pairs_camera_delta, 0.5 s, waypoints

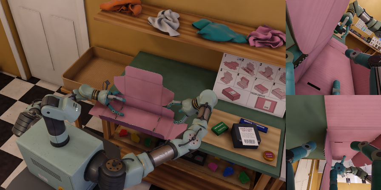R 177 99 1572, -60 34 72, -69 23 -68, 80, tips 0 -48 147, 41 24 147, -42 24 146. L -106 40 1641, 96 24 -11, -4 -28 -96, 94, tips 0 36 147, 54 -16 146, -66 -29 148. Base. Camera 1237, 2 -72 -69

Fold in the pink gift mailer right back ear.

R: position x=-44 y=+4 z=+17 rotation rx=-1.6 ry=-2.1 rz=+0.5 grip=+1 thumb thumb_x=+0 thumb_y=+0 thumb_z=+0 index index_x=+1 index_y=+1 index_z=+0 middle middle_x=-1 middle_y=+0 middle_z=+0 | L: position x=+1 y=+10 z=+9 rotation rx=+0.2 ry=+0.1 rz=-0.7 grip=+8 thumb thumb_x=+0 thumb_y=+0 thumb_z=+0 index index_x=-7 index_y=-2 index_z=+0 middle middle_x=-10 middle_y=-22 middle_z=-7 | base forward=+0 left=+0 turn_left=+0.0
